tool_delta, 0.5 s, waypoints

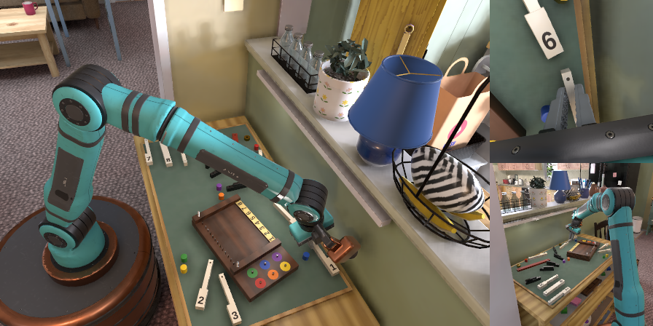R 242 829 559, 27 96 12, 86 -30 41, 12. Camera 863, 4 68 73, 100 -5 0

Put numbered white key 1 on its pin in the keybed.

R537496463500500500496
